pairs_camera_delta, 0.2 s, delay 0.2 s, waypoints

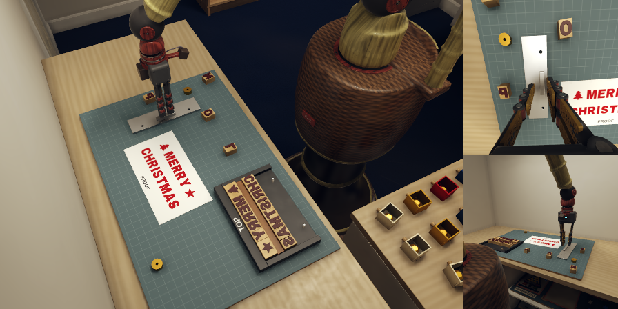R -201 -144 1130, 0 60 80, 46 71 -53, 26. Base. Camera 887, 0 -60 -80

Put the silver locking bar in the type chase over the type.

position x=+0 y=+4 z=+2 | base forward=+0 left=+0 turn_left=+0.0
